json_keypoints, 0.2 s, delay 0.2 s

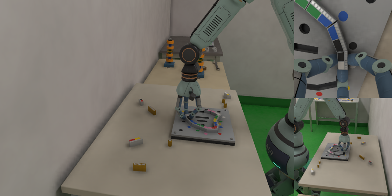R 367 -117 33, 0 3 -100, 83 -56 -2, 12, tips 0 -16 146, 13 7 146, -11 6 146. Base. Camera 574 731 484, -5 -91 -40, -100 5 0
{"arm": {"points": [366.8, -120.4, 152.8, 353.3, -107.7, 33.1, 380.2, -125.7, 32.5], "thumb": [0.0, -15.5, 145.9], "index": [13.1, 6.6, 145.8], "middle": [-10.8, 5.8, 145.7]}, "base": [0.0, 0.0, 0.000]}

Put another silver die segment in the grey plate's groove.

{"arm": {"points": [366.7, -120.4, 152.8, 350.2, -105.6, 33.1, 383.4, -127.8, 32.5], "thumb": [0.0, -20.3, 146.2], "index": [17.0, 9.0, 146.1], "middle": [-14.8, 8.2, 146.0]}, "base": [-0.2, 0.0, 0.000]}
